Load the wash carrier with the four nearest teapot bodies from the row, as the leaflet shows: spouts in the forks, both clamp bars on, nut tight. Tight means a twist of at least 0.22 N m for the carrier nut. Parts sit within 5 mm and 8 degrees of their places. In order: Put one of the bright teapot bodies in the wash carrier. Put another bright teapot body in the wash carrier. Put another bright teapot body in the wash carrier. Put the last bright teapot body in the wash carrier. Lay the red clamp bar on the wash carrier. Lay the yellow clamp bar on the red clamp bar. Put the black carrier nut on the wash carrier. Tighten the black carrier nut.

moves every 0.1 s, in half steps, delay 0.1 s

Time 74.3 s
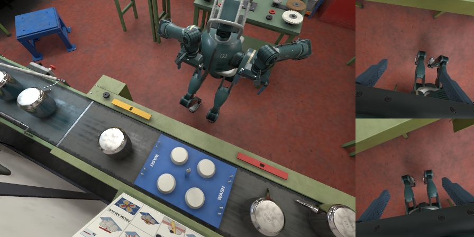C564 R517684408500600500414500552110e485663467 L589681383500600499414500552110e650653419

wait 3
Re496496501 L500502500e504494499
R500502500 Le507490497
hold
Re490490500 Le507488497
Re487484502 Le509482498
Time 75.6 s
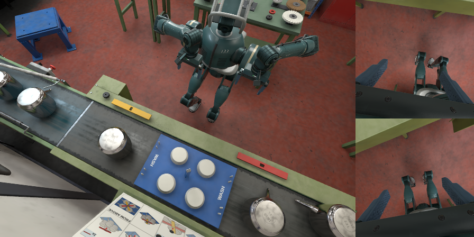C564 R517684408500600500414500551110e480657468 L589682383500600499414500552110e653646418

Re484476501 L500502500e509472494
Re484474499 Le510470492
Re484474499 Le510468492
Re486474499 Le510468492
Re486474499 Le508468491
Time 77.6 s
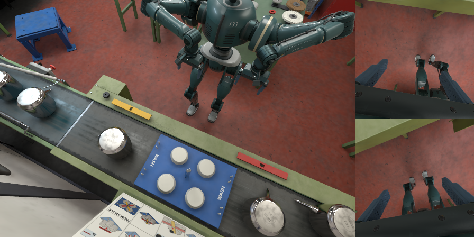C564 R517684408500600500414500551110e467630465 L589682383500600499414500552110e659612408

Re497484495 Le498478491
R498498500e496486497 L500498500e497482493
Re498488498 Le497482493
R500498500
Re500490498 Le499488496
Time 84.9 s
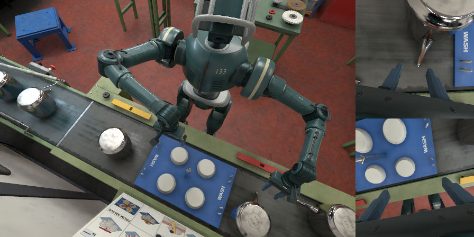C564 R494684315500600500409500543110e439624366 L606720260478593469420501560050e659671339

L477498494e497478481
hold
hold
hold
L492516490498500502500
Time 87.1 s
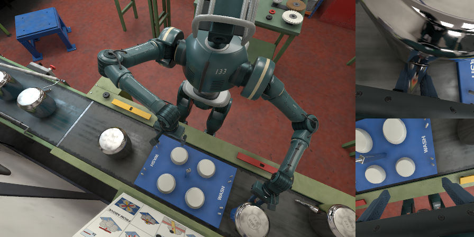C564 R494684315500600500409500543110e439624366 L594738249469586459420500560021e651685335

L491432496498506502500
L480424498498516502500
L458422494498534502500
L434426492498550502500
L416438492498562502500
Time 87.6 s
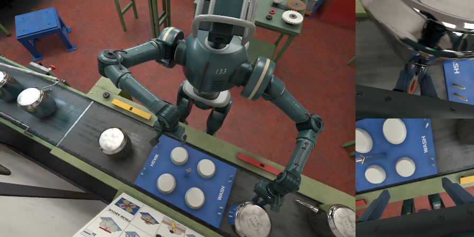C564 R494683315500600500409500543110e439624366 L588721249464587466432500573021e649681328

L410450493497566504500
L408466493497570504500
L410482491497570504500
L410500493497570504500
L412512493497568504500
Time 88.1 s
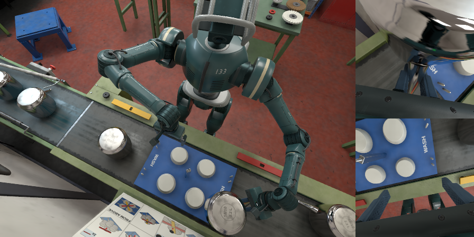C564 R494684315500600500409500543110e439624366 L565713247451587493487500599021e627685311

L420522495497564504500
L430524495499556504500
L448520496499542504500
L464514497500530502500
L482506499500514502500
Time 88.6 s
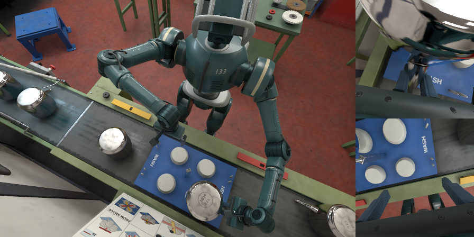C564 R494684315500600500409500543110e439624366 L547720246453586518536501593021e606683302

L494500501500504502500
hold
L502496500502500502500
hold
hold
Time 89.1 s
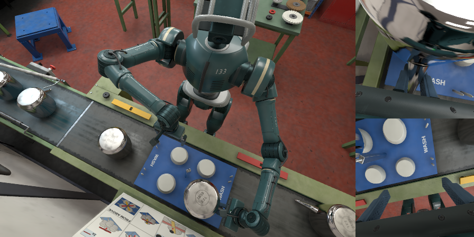C564 R494684315500600500409500542110e439624366 L546720246454586519540501592021e605683301

L489514506502500502500
L482532509504502503500
L484542509
L491540504
L498538502
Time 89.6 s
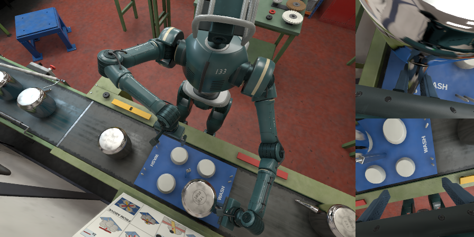C564 R494684315500600500409500543110e439624366 L543727247454586521541500591021e602686302

L502536502
L502534502
L500532500500500500523
L500520500
hold
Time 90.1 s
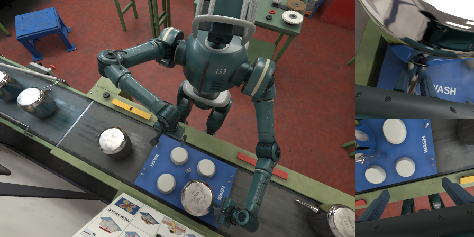C564 R494684315500600500409500543110e439624366 L543736247454586521541500591028e601688303

L502502500
hold
hold
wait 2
L509484496
L520464492
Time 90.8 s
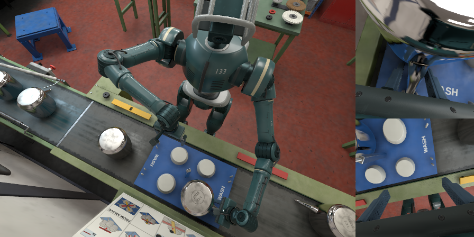C564 R494684315500600500409500543110e439624366 L543737247454586521541500591044e601688303

L531444486
L539436485500494500506
L554444486500478500500
L569462491500460498500
L588484496501438496500
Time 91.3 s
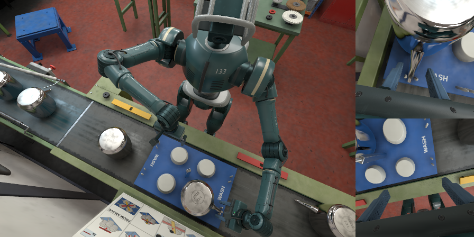C564 R494684315500600500409500543110e439624366 L552724244452586518535500594050e608685303

L600494501501420496500e623508562
L611500503501410496500e625496573
L618498502501406496500
L622498503503404496500
L623500505505404497500
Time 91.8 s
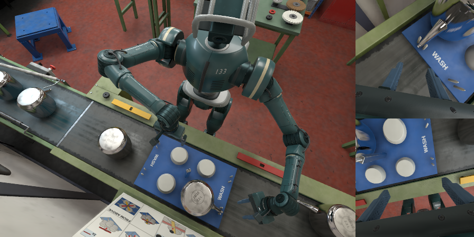C564 R494683315500600500409500542110e439624366 L582721244457588480458500591050e643683322

L623500507505406497500
L621500507505408497500
L613498507505414497500
L600500509506422499500
L596500510506426499500e521458520
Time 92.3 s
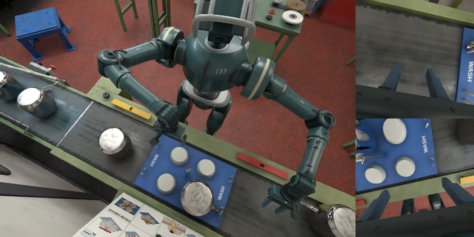C564 R494684315500600500409500543110e439624366 L612720245485590458406500533050e658664333

L602500511504422499500e513504527
L609500515504418499500
L613500516506416501500
L611500517506416501500
L599502517506426501500
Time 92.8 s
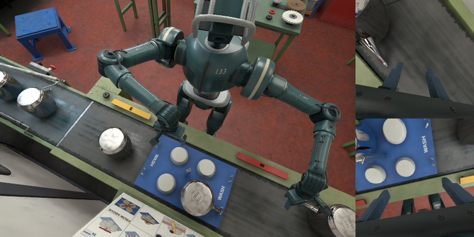C564 R494683315500600500409500543110e439624366 L639719248513591462407498464050e660667339

L581502515504438501500
L557500511502454500500
L539500508502470498500
L520502504502484498500
hold
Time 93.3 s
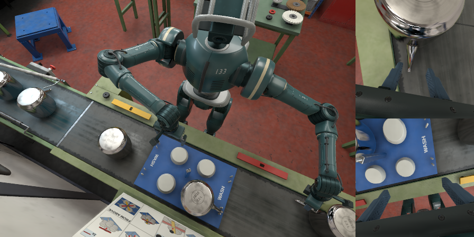C564 R494684315500600500409500543110e439624366 L654719250526592472430498428050e660668338

hold
hold
L509514494498498498500e500492498
L521532486496496497500e498488489
L530550479493494495500
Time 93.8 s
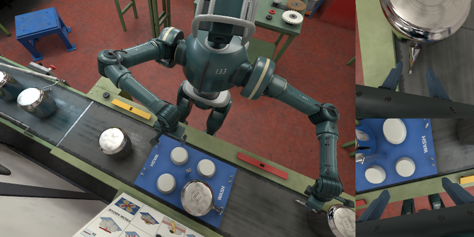C564 R494684315500600500409500543110e439624366 L656721250528592473433499426050e660667338

L533558476491492492500
L528554479492494490500
L520544481494498491500
L514538489494500491500
L510532490493500493460
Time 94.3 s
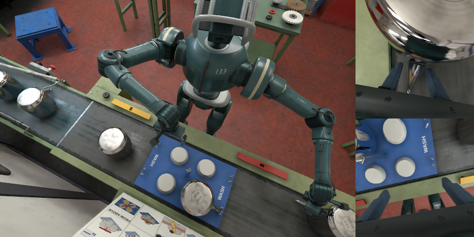C564 R494684315500600500409500542110e439624366 L664733245535588470436499423050e657672335

L505520495495500495460
L502506498498500500460
L502502498500500500463
L502500498
hold
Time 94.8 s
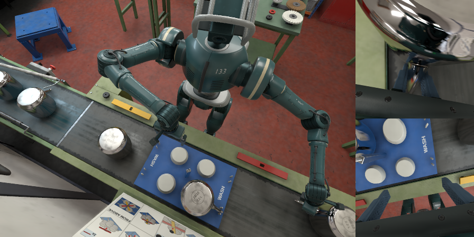C564 R494684315500600500409500543110e439624366 L665738244538586467437499423021e655675334

hold
hold
R494502501500512500460 L500480498
R485502501498526502460 L500460500
R473504503496542501460 L497440507498508500500
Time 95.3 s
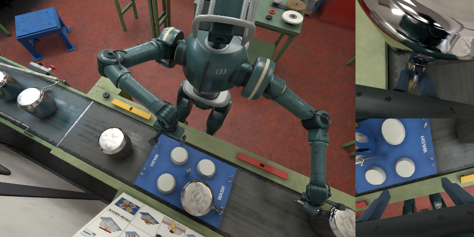C564 R493684315499600499414500550100e438623367 L665735244538587468437499423021e656673335

R467504504495554503460 L482438517498516498500e526452525
R462504505497560504460 L467452524498526498500e520500545
R465504503497560504500 L461474533498534498500e513548561
R465506503497560504500 L464484540498540500500
R458506504497568506500 L454482548498548500500
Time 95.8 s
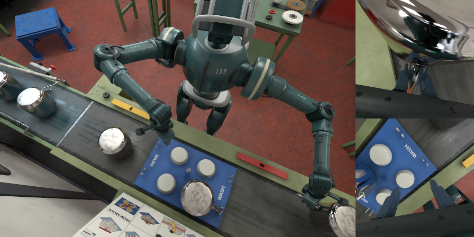C564 R485685316496600498445500584059e435622371 L658725250530587460421499438021e661672343

R448508506497582507500e492484519 L441480562498558498500
R443508510498592508500e492484519 L432478568496566497500
R443508510500596508500e493486517 L428478568498570500500
R443508510502598509500e493492513 L427484561498570500500
R443508510502596509500e496494511 L427488553498570500500
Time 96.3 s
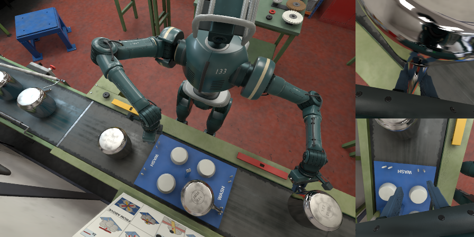C564 R470687318489599504528499596051e432618376 L640721268502586450400500497021e662682367

R443508510503596507500e494496511 L426492547498570502500e491522539
R445508510505596507500 L425494541498570502500e487526524
R447508510507596505500 L425496532497570504500
R449510511507596505500 L423498528499570504500
R447510510507596503500 L418498525500570502500
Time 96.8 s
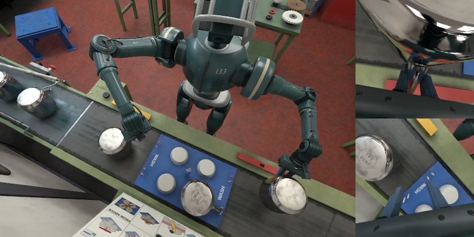C564 R456690321493598518591500540051e430619379 L622720278472587459418500557021e661684371

R449508509508594502500 L415498520498570502500
R450508507508594500500 L411496516497568504500
R452508507508596500500 L408496513499570504500
R452508507509596498500e475524524 L402496510499570504500e504456415
R452508505509594498500 L397496509499568504500e501430398
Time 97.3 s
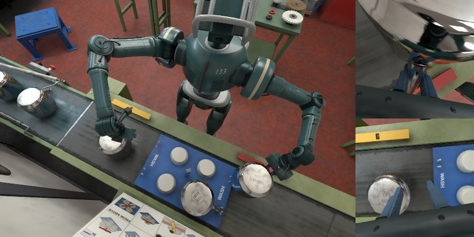C564 R443692323512596523590499456051e425623383 L598720283453587484469500595021e663676356

R456508504507584497500e475524526 L405496506499560504500e494410395
R465506501505568497500e475526526 L422496503499548504500e487398400
R471506501503556496500 L434496504499540504500
R471504501503554496500 L438496502500536502500
R465506500501566494500 L435496500500540502500
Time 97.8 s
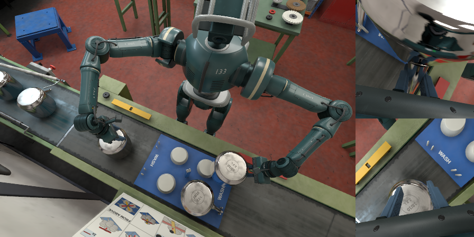C564 R434693323528595515547500412051e420628389 L577720285450587507514501599021e657647329

R455506500501580494500 L425498498500544502500
R455508500502582492500e477520546 L431498499502538502500
R460506498501574494500e479522545 L449496500502528502500
R470504498501556496500e485516534 L475496501500514502500
R480500498498538498500e492504523 L492496500
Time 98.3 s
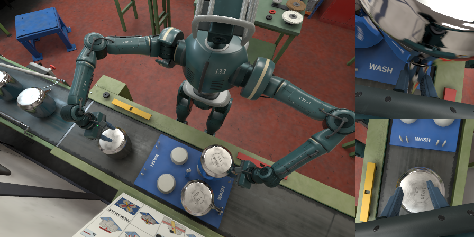C564 R424695323536593495488500401051e415632398 L563720285455587521542500591021e640634313

R490502500498520498500
L500496500501500504500
hold
L500498500
L500498500502500502500
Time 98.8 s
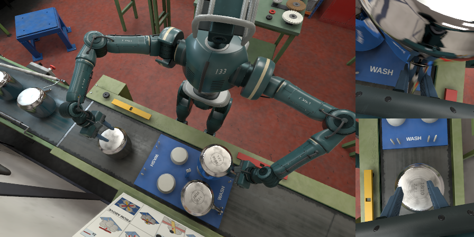C564 R422695323536593490475499403051e414633402 L562720285454587521543501590021e640634312

hold
L496502499
L486514497502498502500
L480524496
L480528496
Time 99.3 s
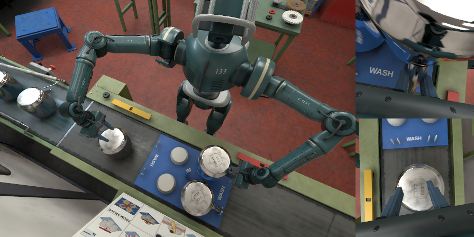C564 R422695323536593490475499403051e414633402 L560724285454586521542500591021e637635310

L486530497
L494530499
L500528500
L502526500e486510489
L502528500502500502500e480496488
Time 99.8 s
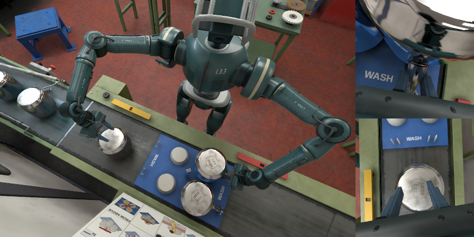C564 R422695323536593490475499403051e414633402 L558731284454586521542500591021e633637307

L500526500e472494485
L500522500500500500523e478494488
Le489498494
hold
hold
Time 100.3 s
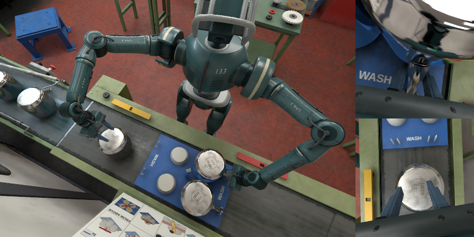C564 R422695323536593490475499403051e414633402 L558736284454586521542500591041e628636304

hold
hold
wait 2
L509484498
L520466494
L529446487
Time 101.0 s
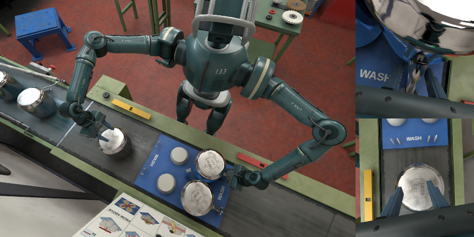C564 R422695323536593490475499403051e414633402 L559734284454586521542500591044e629636304

L539436487500496500518
L544446502499478496500e548464548
L549464522500458492500
L551482540500440490500e558462570
R500498500 L549496552500430488500e537450564
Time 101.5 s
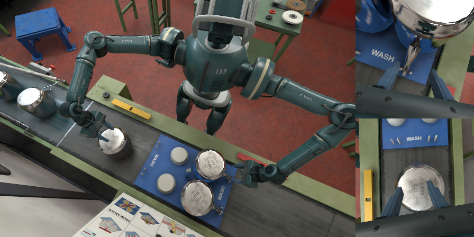C564 R422695323537593490475499403051e414633402 L571722284454588511522500597062e640628315

L545502553500430488500e494422542
L540500544500440488500e450402517
L534500533502454492500e438414502
L524500523503468494500e444442495
L514500513503482496500e466470496
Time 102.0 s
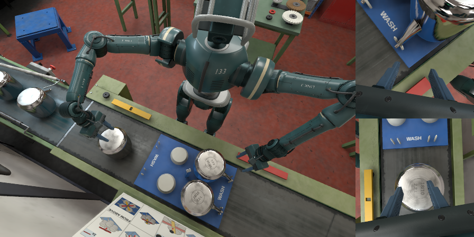C564 R422695323536593490475499403051e414633402 L582721296462592488470500595062e637609324

hold
hold
hold
B500499500
B499496502
L500500500 B499492505
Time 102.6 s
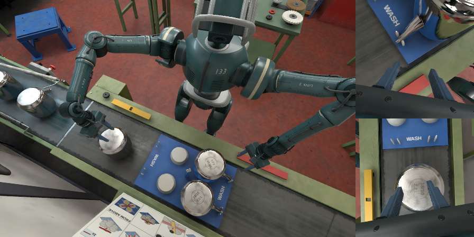C564 R422695323536593490475499403051e414633402 L582722297463592487466500594062e633605324

B498487508
B498482510
B497478513
B497474515
B497471517
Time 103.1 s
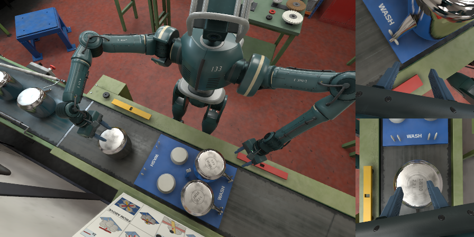C564 R419695323537593491478499402051e408633402 L580722302464592486463499593062e629605331

B497468519
B496466520
B496463521
B496461522
B496461523
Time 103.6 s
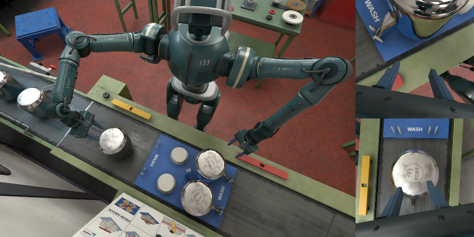C564 R410695323537593494485499401051e394633401 L572722313465592483457500590062e620605346

B496461523
B496461523
B496462523
B496463522
B496465520
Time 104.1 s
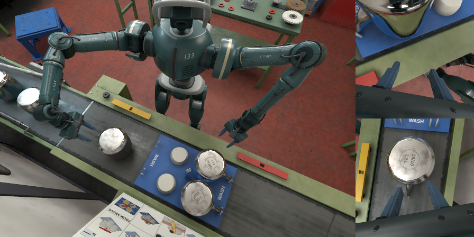C564 R399695323538593497494499400051e374633398 L561721327466592480448500586062e604605365

B496467519
B497471517
B497474515
B497478513
B498482511
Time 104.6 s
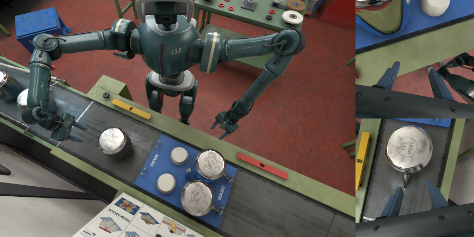C564 R391695322538593500500499400051e364633396 L553721336468592478444500583062e595605375

B499487508
B499491505
hold
hold
hold
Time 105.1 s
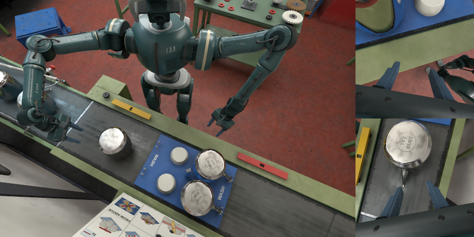C564 R388695321538593500503499400051e359633395 L549721340468592477441500581062e591605380

hold
hold
hold
R503510507500506500500
R505522515500514500500
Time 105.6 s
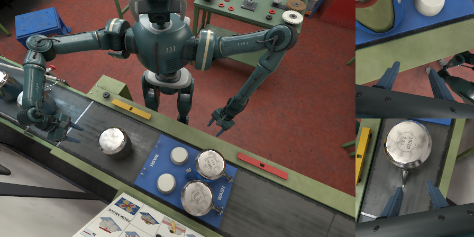C564 R388695321538593500503499400051e359633395 L550721340468592477441500581062e591605380

R507540526500522500500
R508550532500530500500e474526540
R511564541500538500500e470534551
R512572545500544498500e471538556
R512568543500542498500e476536552
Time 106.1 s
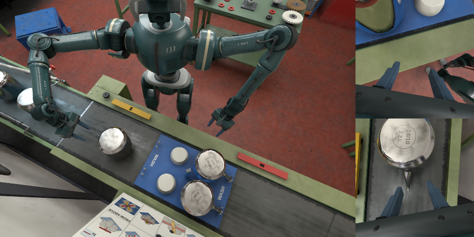C564 R390708329536593491477499403051e352639407 L550721340468592477441500581062e591605380

R509560538500536500500e482532543
R507544528500526500500e488524532
R504530519500518500500e492522523
R502516509
hold
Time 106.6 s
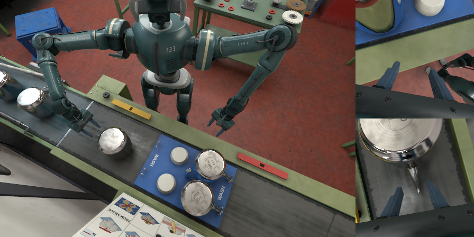C564 R393720337533592481453499412051e349646415 L550721340468592478441499581062e591605379

R500500500
hold
R502502500
R509516494500500498500
R521534488499500496500
R530552481498498491500
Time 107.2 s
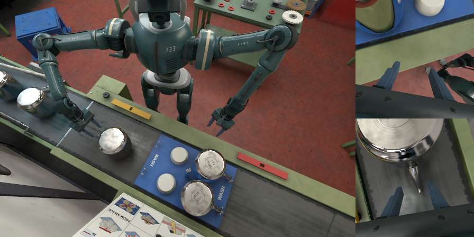C564 R394722336534592481453500412051e350646412 L550721340468592477441500581062e591605379

R535560478496498491500
R530556481496498491500
R523544486496498491500
R516536491494500491500
R514530492496500491460
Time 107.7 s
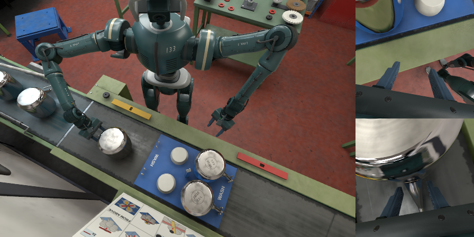C564 R401736332542588479454501411051e352652404 L550721340468592477441500581062e591605379

R507518497497500495460
R502506498498500498460
hold
hold
R500500498500500500460
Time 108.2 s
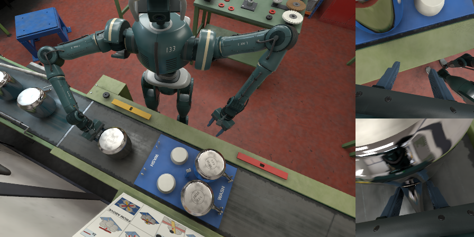C564 R402739331545586477454501411045e353654404 L550721340468592477441500581062e591605379

R500500498500500500464
hold
hold
hold
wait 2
R500480500
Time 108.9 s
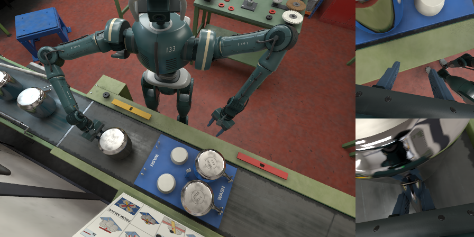C564 R402739331545586478454501411021e353654404 L550721340468592477441500581062e591605379

R502458498
R510438492
R521430486
R545430468e514470470
R569434450498498498500
